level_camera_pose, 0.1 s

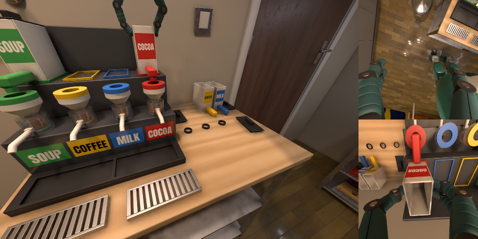R -98 -40 402, -9 98 20, -94 -1 -35, 48, tips 0 -33 145, 12 33 147, -12 33 146. L -364 -76 -173, 0 100 0, 79 0 61, 126, tips 0 75 145, 12 -74 147, -12 -74 147. Base. Head -38 31. Camera 285, 0 52 85, 100 0 0
R475490350491598520406499465048t500500500i500500500m500500500 L409481207500600500579500561126t500500500i500500500m500500500 B500500500 E500500

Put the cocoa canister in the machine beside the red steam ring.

R475490350491598520406499465052t500497500i500502500m500502500
